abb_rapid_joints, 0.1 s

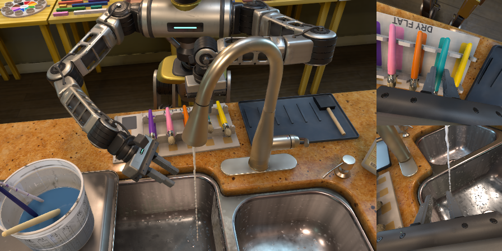R joints 76 29 -78 73 -65 51 -52, 567 -7 952, 15 79 -60, 99 -17 2, 30. L joints 101 32 -90 118 103 -90 99, 336 73 986, -4 -1 -100, -22 98 0, 15. Torso joints 386. Base. Camera 1045 102 1626, -70 -8 -71, -8 100 -4
T_ROB_R: MoveAbsJ [75.7,29.4,-78.1,73.4,-65.3,50.9,-52.0], vmax, fine, tool0;
T_ROB_R: g_MoveTo 30.3;
T_ROB_L: MoveAbsJ [100.7,31.8,-90.3,118.5,103.2,-89.8,99.3], vmax, fine, tool0;
T_ROB_L: g_MoveTo 15.4;
Set_torso [386.2];
Set_base [0.0,0.0,0.0];

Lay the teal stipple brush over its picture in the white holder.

T_ROB_L: MoveAbsJ [100.3,31.8,-90.6,118.7,102.6,-89.5,99.3], vmax, fine, tool0;
T_ROB_L: g_MoveTo 0.0;
Set_base [-0.2,0.0,0.0];
